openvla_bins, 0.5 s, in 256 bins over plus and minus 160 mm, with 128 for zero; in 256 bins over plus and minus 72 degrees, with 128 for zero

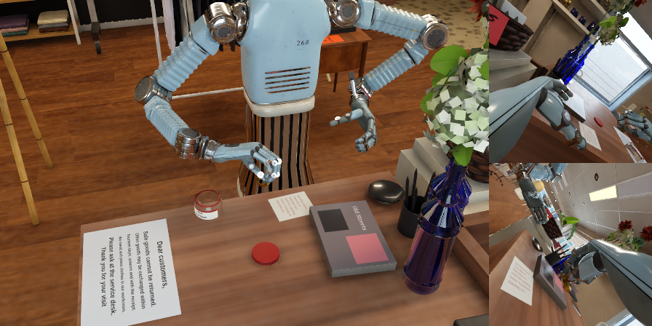R 67 38 1336, 45 88 18, 88 -40 -24, 0, tips 16 81 125, 25 93 128, 7 93 128, -12 91 122, -28 93 107. L 323 -97 1505, -86 45 -24, -48 -54 69, 108, tips 17 -26 127, 25 -152 127, 7 -153 127, -11 -153 122, -27 -154 104. Camera 988, -2 -79 -62

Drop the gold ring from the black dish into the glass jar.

38 133 110 132 140 131 0 128 128 128 128 128 128 128 128 128 128 128 128 128 128 128 128 128 128 128 128 128 255 128 128 128 128 128 128 128 128 128 128 128 128 128 128 128
